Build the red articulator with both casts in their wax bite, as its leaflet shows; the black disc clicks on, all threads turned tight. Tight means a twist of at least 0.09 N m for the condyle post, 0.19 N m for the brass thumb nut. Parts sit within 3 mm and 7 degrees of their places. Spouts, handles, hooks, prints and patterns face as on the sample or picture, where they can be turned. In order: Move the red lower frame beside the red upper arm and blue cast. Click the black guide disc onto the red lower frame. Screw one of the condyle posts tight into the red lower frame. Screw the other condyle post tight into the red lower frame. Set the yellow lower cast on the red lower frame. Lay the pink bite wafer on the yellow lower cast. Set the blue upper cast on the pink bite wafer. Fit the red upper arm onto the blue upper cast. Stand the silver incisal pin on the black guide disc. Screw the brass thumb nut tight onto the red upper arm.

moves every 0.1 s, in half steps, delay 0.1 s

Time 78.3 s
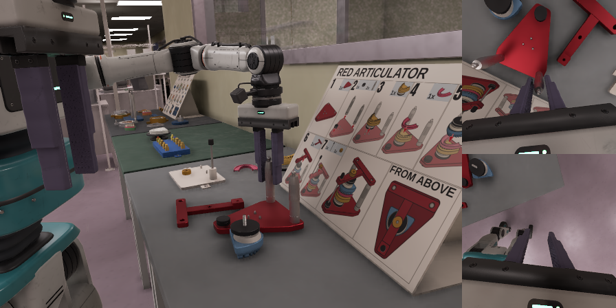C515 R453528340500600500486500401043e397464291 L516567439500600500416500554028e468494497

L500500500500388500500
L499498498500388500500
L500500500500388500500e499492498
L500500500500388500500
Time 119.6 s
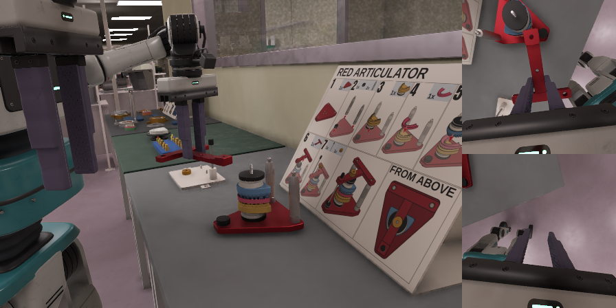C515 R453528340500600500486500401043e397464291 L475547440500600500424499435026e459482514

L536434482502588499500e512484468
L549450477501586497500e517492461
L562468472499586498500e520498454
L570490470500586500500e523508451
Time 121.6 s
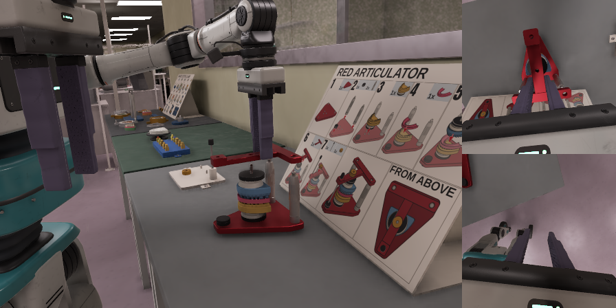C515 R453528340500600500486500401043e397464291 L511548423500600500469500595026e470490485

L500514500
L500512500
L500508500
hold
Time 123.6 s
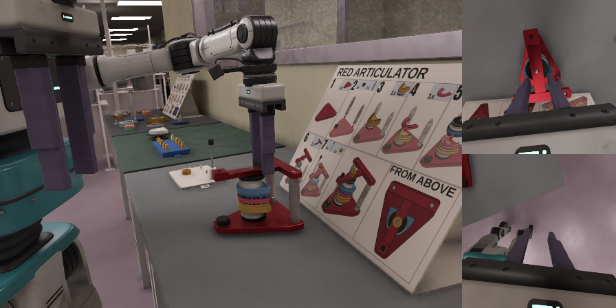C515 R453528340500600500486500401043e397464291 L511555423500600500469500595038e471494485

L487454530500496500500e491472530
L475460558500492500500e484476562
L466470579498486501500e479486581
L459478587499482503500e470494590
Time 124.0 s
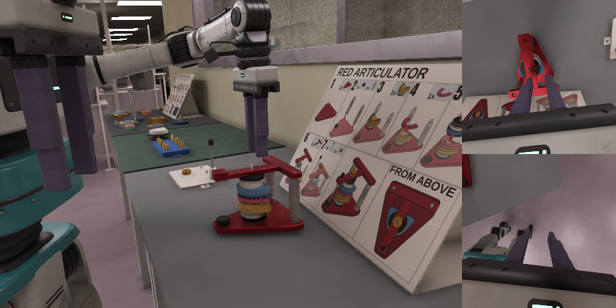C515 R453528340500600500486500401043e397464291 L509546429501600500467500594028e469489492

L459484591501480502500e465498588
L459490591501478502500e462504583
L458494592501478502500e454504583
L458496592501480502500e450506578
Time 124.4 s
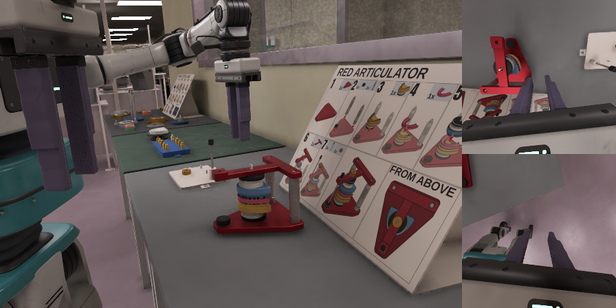C515 R453528340500600500486500401043e397464291 L500542449501600500453501588028e462489512

L458496592501480502500e443506575
L459498591501478502500e439508571
L458500592501478502500e436512566
L459504591501480502500e431512561
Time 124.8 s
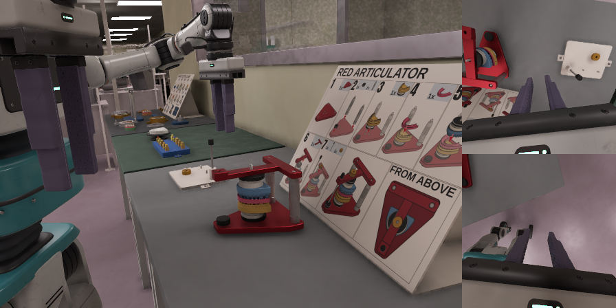C515 R453528340500600500486500401043e397464291 L491541469501600500439501579028e449490530

L459510587501480502500
L464518579501482502500
L475526558501488502500
L484528534501494502500
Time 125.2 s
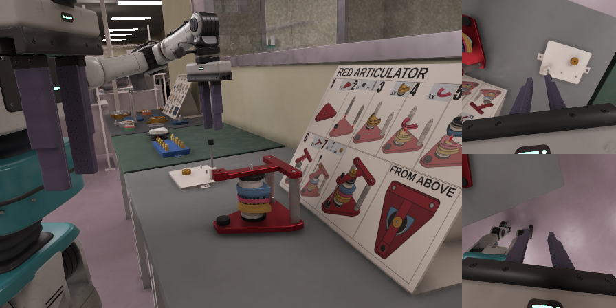C515 R453528340500600500486500401043e397464291 L483544489500600500428500569028e433494543

L493518516
hold
hold
hold
hold
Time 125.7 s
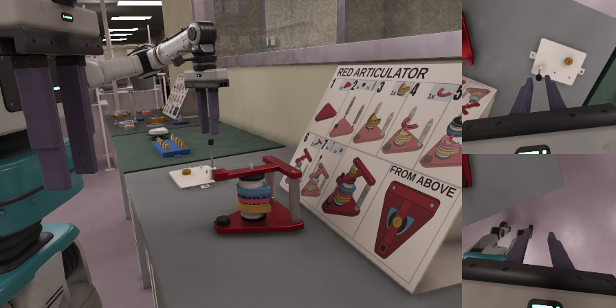C515 R453528340500600500486500401043e397464291 L481548493500600500426500567028e429496545

L500516500
L500532500
L500536500
L500530500
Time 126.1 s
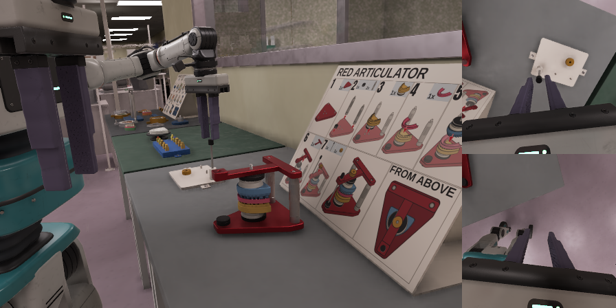C515 R453528340500600500486500401043e397464291 L481552493500600500426500567028e429497546

L500518500
hold
hold
L500498500499500498483
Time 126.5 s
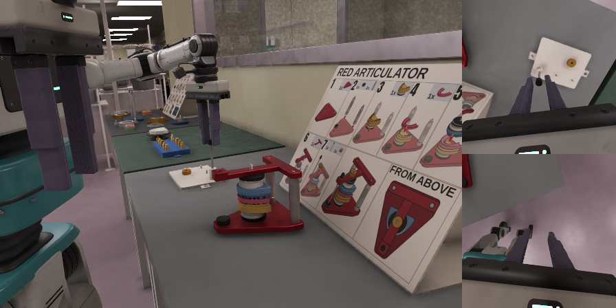C515 R453528340500600500486500401043e397464291 L481555493499600500426500567028e429498546

hold
hold
hold
hold
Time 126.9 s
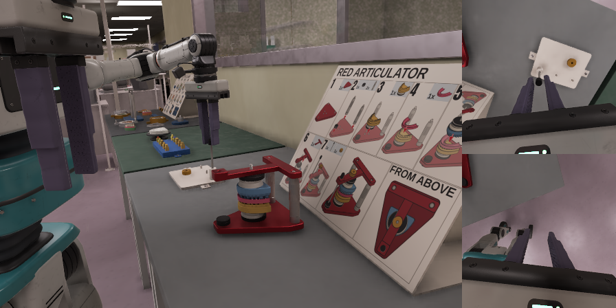C515 R453528340500600500486500401043e397464291 L481555494500600500426500567015e428498546

hold
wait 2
L500482500
L501462497
L501450493
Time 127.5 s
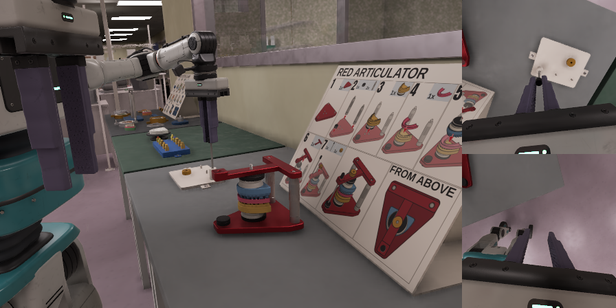C515 R453528340500600500486500401043e397464291 L481552494500600500426500567015e428498546

L503446485500498500500
L506450458500484500500
L509454431500466500500e552470466
L511458414500448500500e562462454
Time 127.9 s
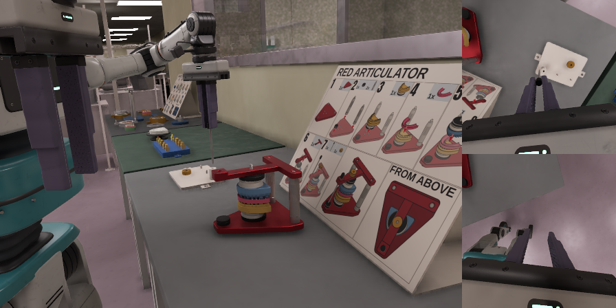C515 R453528340500600500486500401043e397464291 L481541487500600500420500561015e433494543

L512460406500436500500e564462446
L511462405498432501500e561464441
L513464404498430501500e555458435
L513464404499428498500e551458431
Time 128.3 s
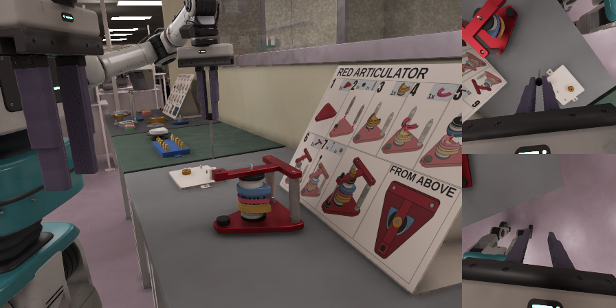C515 R453528340500600500486500401043e397464291 L484532466499600500401499517015e447486531

L513464404499428498500e546460426
L513466404499430498500e540460423
L510468403498430501500e534460417
L512468402498430501500e528462414
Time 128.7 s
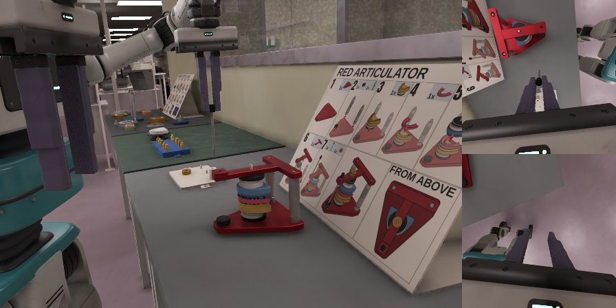C515 R453528340500600500486500401043e397464291 L486525445500600501407500464015e457477514

L512470402499430498500e521464410
L513478404499432498500e515466412
L511488409499438498500
L508504432499458498500
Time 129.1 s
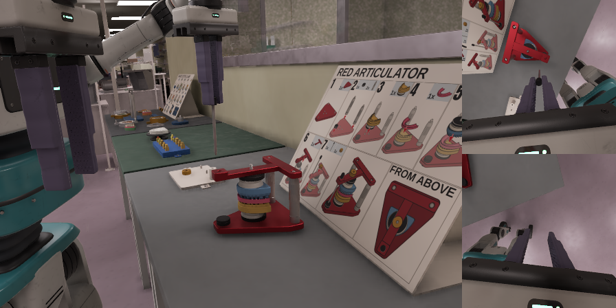C515 R453528340500600500486500401043e397464291 L488519423500600501437500422015e462468494

L506516458499478498500
L504514482498490501500
hold
L500502500
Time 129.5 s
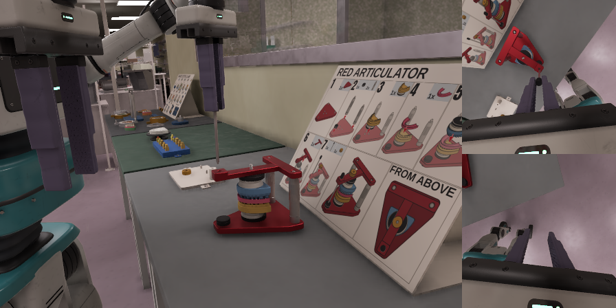C515 R453528340500600500486500401043e397464291 L489521415500600500450500413015e463468484

hold
hold
hold
L501510502
L502518503
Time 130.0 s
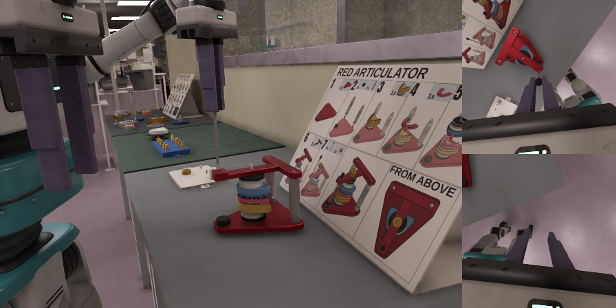C515 R453528340500600500486500401043e397464291 L489521415500600500450500413014e463468484

L504520503
L503518501
L500526500
L498536501
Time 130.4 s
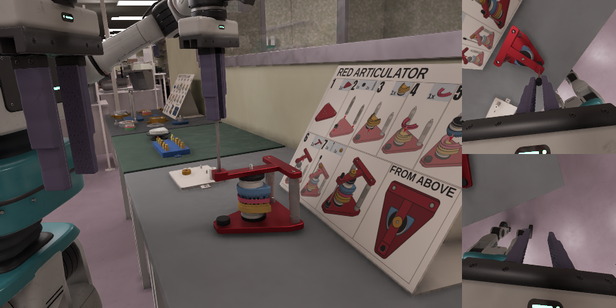C515 R453528340500600500486500401043e397464291 L490526415500600500450500413014e464470485

L500546500
L499552498e506516506
L499554498
L497554499
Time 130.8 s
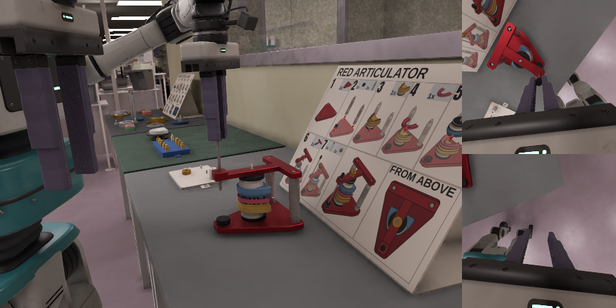C515 R453528340500600500486500401043e397464291 L489536415500600500450500413014e466474486

L498554501
L500548500
L500538500
L499526498499500498512
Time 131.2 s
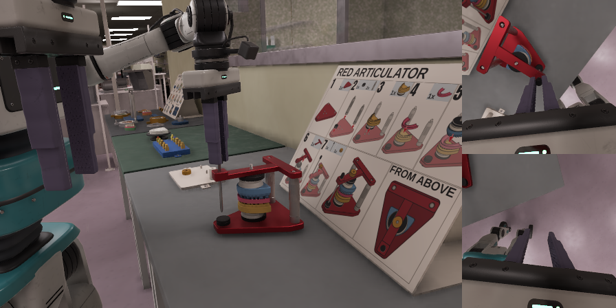C515 R453528340500600500486500401043e397464291 L489548415499600500450500413014e467479487

L500512500
hold
hold
hold
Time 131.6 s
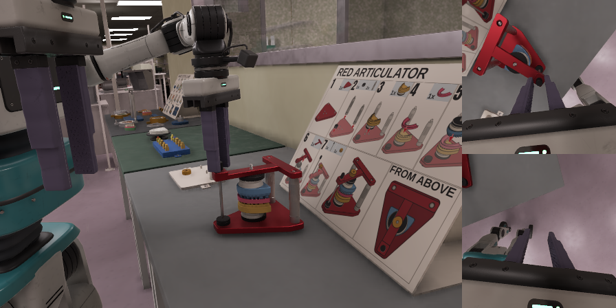C515 R453528340500600500486500401043e397464291 L489550415500600500450500413026e468481488

hold
L498478501
L497460506500500500514
L489462534500496500500e487478530
L479476565501490502500e478480560
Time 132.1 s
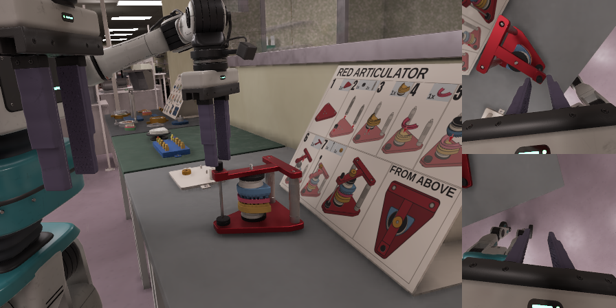C515 R453528340500600500486500401043e397464291 L489546416500600499450500413040e467479488

L472490586500480500500
L468504598500472500500
L467512601501468502500
L466516599501468502500
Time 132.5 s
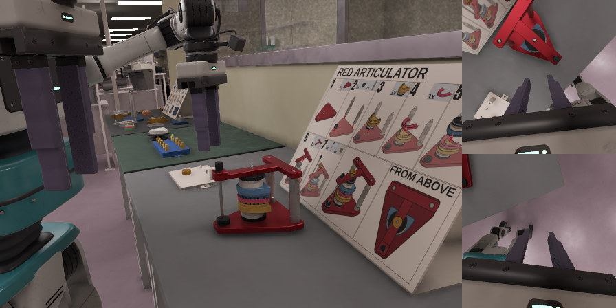C515 R453528340500600500486500401043e397464291 L483543433501600499463500407040e461477506

L466520599501468502500e446514587
L466520599501466502500
L466520599501466502500
L467522601503468501500
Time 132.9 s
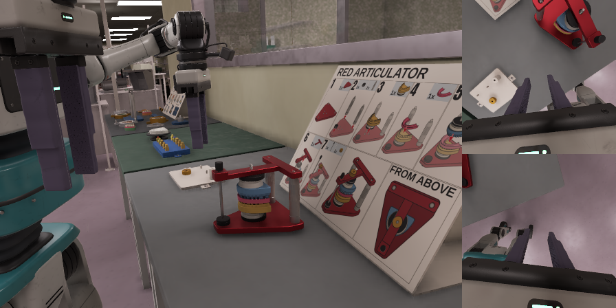C515 R453528340500600500486500401043e397464291 L476547455501600499487499401040e449481526

L468522598503468501500
L468520598501468502500
L466522599501468502500
L468526598501468502500
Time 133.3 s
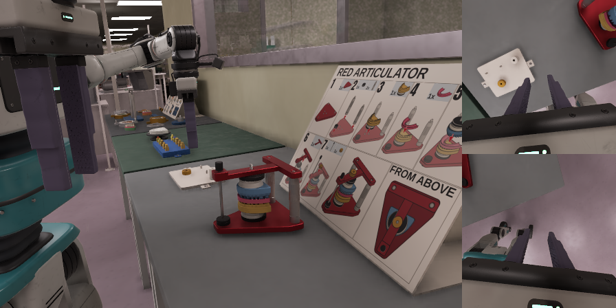C515 R453528340500600500486500401043e397464291 L469552477500600499512499401040e432489543

L468532595503468501500
L469536593503468501500
L472546585500468500500
L475556574500472500500
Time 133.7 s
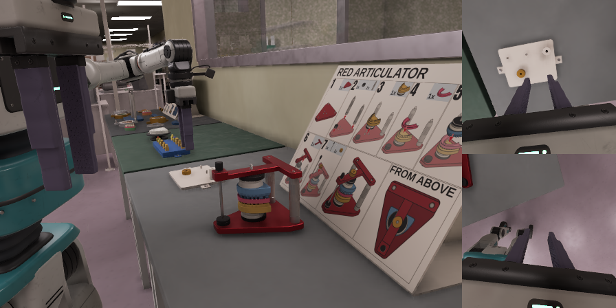C515 R453528340500600500486500401043e397464291 L463559499500600500536499407040e411500552

L482556549503482501500
L491546525503492501500
L498526508
L501508502
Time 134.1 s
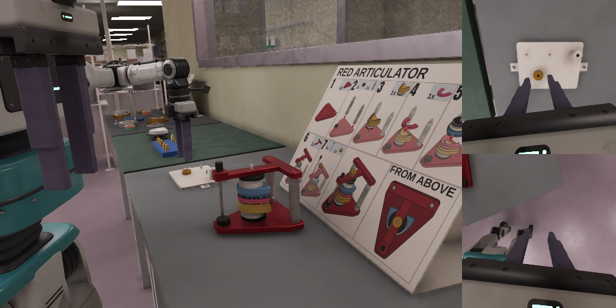C515 R453528340500600500486500401043e397464291 L459570510500600500549500413040e398505554

hold
hold
hold
L499520498
L499540498
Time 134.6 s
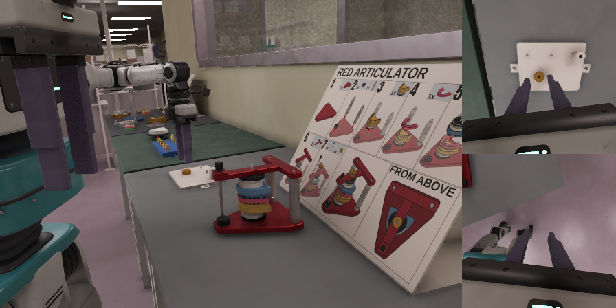C515 R453528340500600500486500401043e397464291 L459571511500600500549500413040e398505554

L500542500
L502534499
L500520500
hold
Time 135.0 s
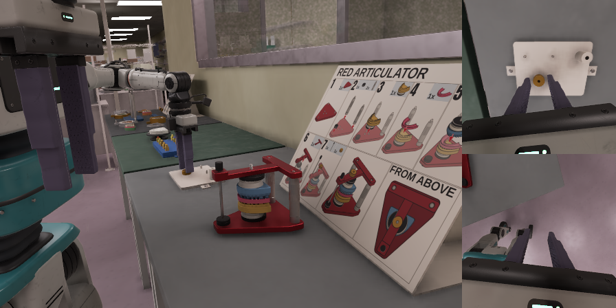C515 R453528340500600500486500401043e397464291 L459579510500600500549500413040e399505554

hold
L500500500500498500478
hold
hold
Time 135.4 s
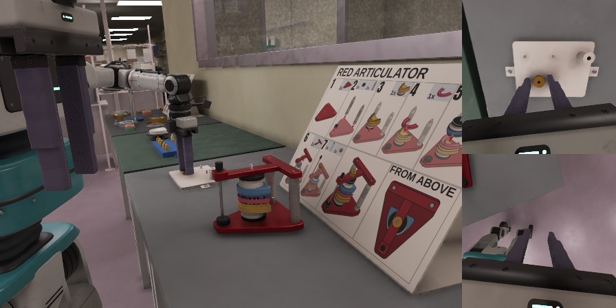C515 R453528340500600500486500401043e397464291 L459580510500600500550500413040e398505554

hold
hold
hold
L504482491
L512466480
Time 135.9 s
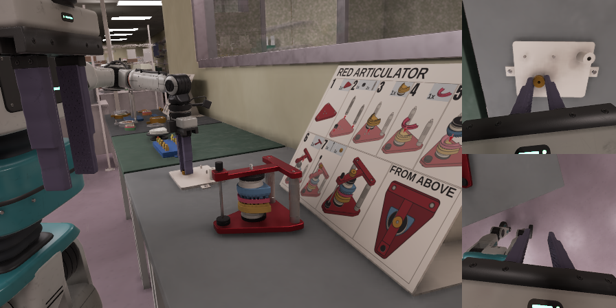C515 R453528340500600500486500401043e397464291 L459580510500600500550500413026e398505554

L526456456500492500500
L536454434500482500500
L541454422500474500500e592460481
L545456416499470498500e596452472
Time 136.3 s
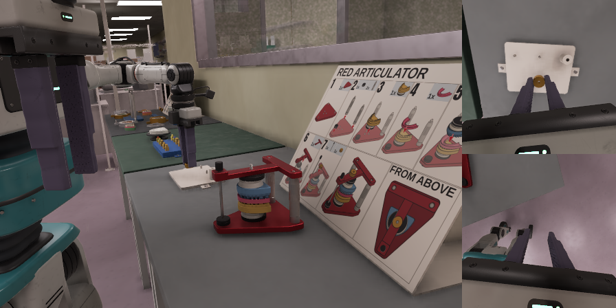C515 R453528340500600500486500401043e397464291 L464571501500600500556500417026e410502553

L546458415499468498500
L545460416498466501500
L545460416498466501500
L545460416499468498500
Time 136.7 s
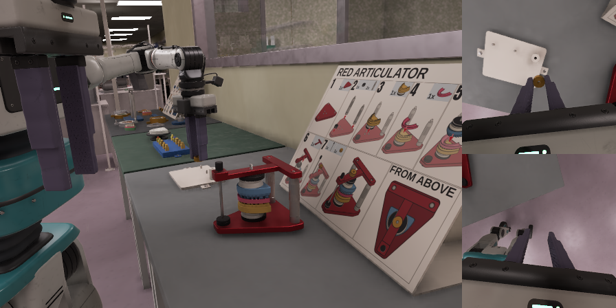C515 R453528340500600500486500401043e397464291 L473562482500600501574501433026e431491544

L546460415499468498500
L546460415497468499500e565460432
L547462416497468499500e559460426
L546462417499468498500
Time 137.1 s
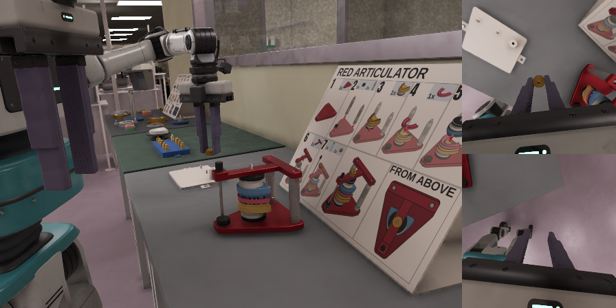C515 R453528340500600500486500401043e397464291 L483553463500600500588501453026e448483529

L546460415499468498500
L546460415499466498500
L546464415499466498500
L546468415499468498500
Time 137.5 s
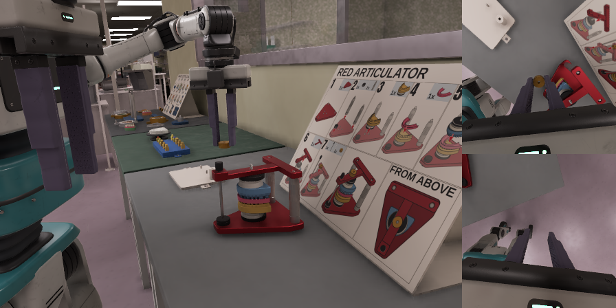C515 R453528340500600500486500401043e397464291 L493545444500600500597501477026e458476511

L546474415499470498500e526482408
L543482421499474498500e520486409
L533498440499482498500
L523514462499492498500
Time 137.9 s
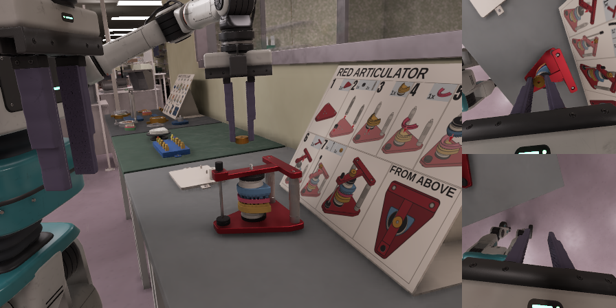C515 R453528340500600500486500401043e397464291 L502539426499600500600501500026e464472490

L512514484499498498500
L503506496
hold
hold
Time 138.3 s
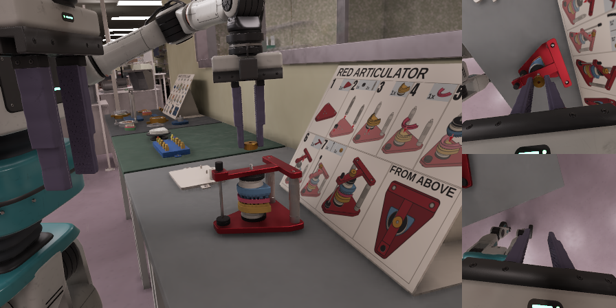C515 R453528340500600500486500401043e397464291 L505541420500600500600500504026e466474484

hold
L501520502
L499536503
L498538501
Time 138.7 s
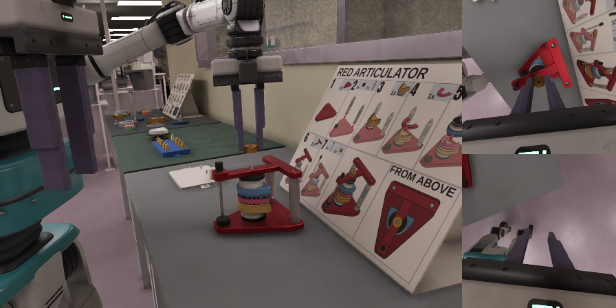C515 R453528340500600500486500401043e397464291 L505544421500600500600500504026e466475485

L500532500
L500526500
L500520500
L500510500
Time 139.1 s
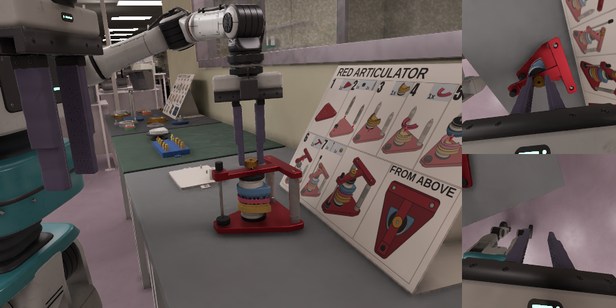C515 R453528340500600500486500401043e397464291 L505550421500600500600500504026e467478485

hold
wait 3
L500502500500548500500
L503504501500596500500e503508501
L503504501500612500500
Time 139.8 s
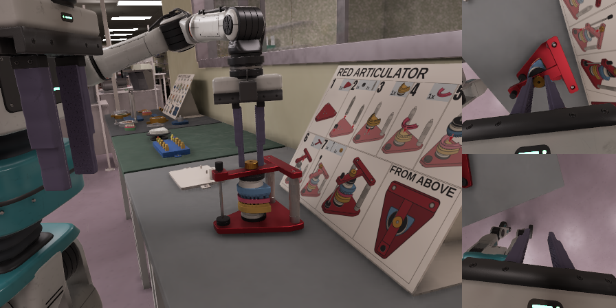C515 R453528340500600500486500401043e397464291 L505551421500600500599500490026e468479486

L503504501502614499500
L500504500500616500500
L500504500500616500500e503508501
L500504500500616500500
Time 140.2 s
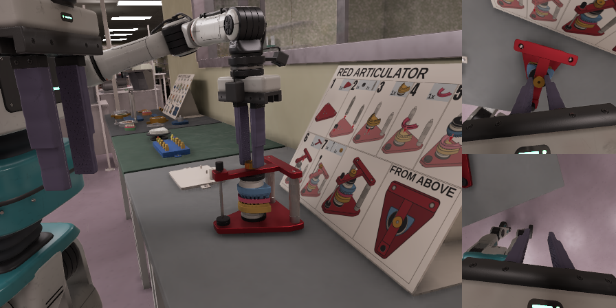C515 R453528340500600500486500401043e397464291 L505551421500600500558500418026e468482486

L500504500500616500500
L500504500500616500500
L500504500500616500500e503510501
L500504500500616500500
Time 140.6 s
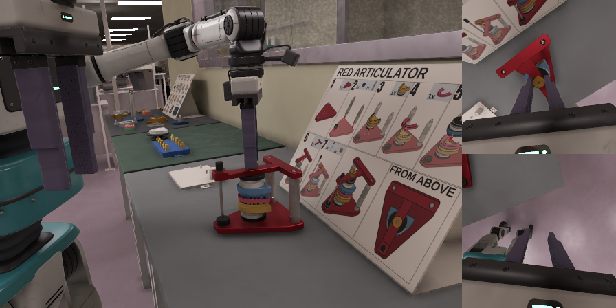C515 R453528340500600500486500401043e397464291 L505551421500600500474500403026e469485486

L500504500500616500500
L500504500500616500500e501508502
L500504500500616500500
L500504500500614500500
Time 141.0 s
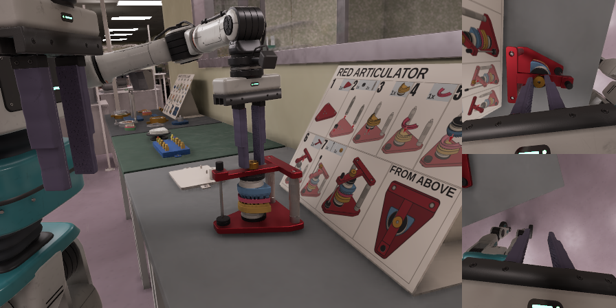C515 R453528340500600500486500401043e397464291 L505551420500600500410500457026e469487486

L500504500500614500500e501508502
L500504500500616500500
L500504500500616500500
L500504500500616500500e501506502
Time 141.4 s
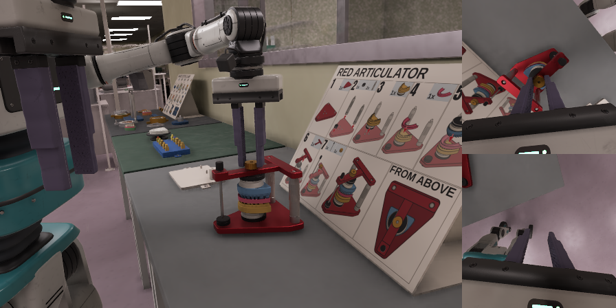C515 R453528340500600500486500401043e397464291 L505551420500600500409500541026e470488486

L500504500500616500500
L500504500500616500500
L500504500500616500500e502506499
L500504500500616500500
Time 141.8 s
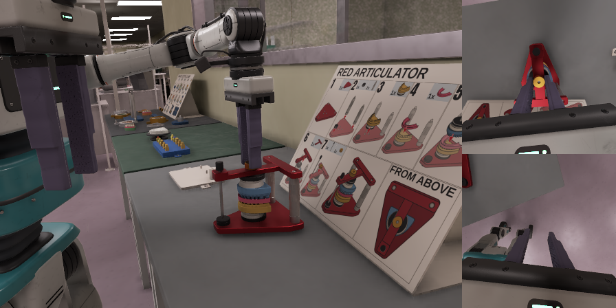C515 R453528340500600500486500401043e397464291 L505551420500600500473500596026e470490487

L500504500500614500500
L501504502500614500500e502506499
L501504502500608500510
L500504500500568500509
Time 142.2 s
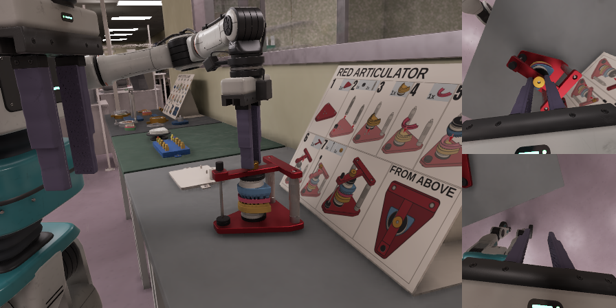C515 R453528340500600500486500401043e397464291 L505551421500600500556500583026e470491487

hold
L500502500500504500500
L500500500500492500500
L500500500500450500500
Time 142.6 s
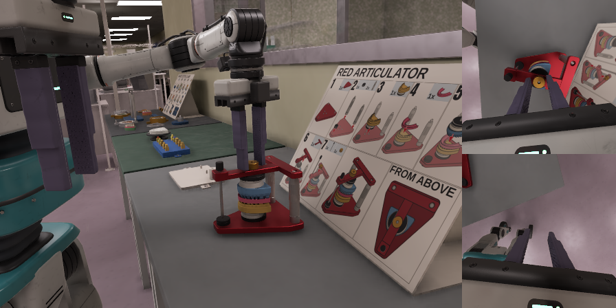C515 R453528340500600500486500401043e397464291 L505552421500600500578500563035e470492487

L500500500500406500500e498490501
L500498500500386500500
L500498500502382499500
L500498500500382500500e498490501
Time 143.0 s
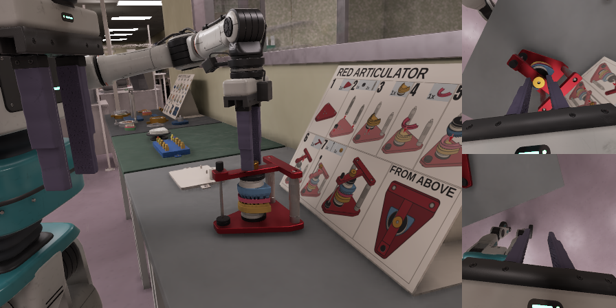C515 R453528340500600500486500401043e397464291 L505552421500600500530500596035e470491487

L500500500500382500500
L500500500500382500500
L500500500500382500500e498494501
L500500500500382500500
